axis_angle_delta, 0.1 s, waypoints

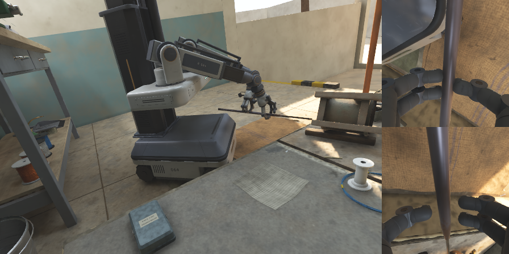R 505 158 47, 37 8 -93, 45 86 25, 31, tips 0 -25 130, 12 23 130, -12 23 130. L 360 224 45, -19 -37 -91, 41 81 -41, 9, tips 0 16 128, 12 -9 131, -12 -10 130. Camera 468 -1070 537, -34 86 -38, 94 30 -17

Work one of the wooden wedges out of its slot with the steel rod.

right position: 0.0 0.0 -0.2; rotation: -0.21 -0.98 -0.03 0.6; gripper: 2.3; thumb: 0.0 0.4 -0.1; index: 0.0 -0.4 0.0; middle: 0.0 -0.4 0.0
left position: 0.1 0.1 0.1; rotation: 0.05 0.44 0.89 0.8; gripper: 0.0; thumb: 0.0 -1.1 -0.7; index: 0.0 1.1 -0.7; middle: 0.0 1.0 -0.6
